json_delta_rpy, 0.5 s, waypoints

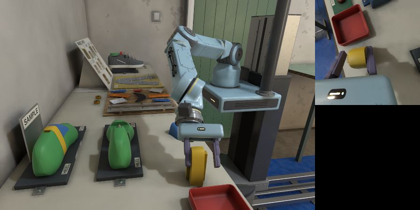R 482 678 876, 15 76 -64, 98 -20 0, 53. Camera 622 1050 1162, -15 -92 -36, -99 16 1

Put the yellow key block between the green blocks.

{"arm": {"position": {"x": -0.1, "y": -0.1, "z": 0.2}, "grip": 0.17}}
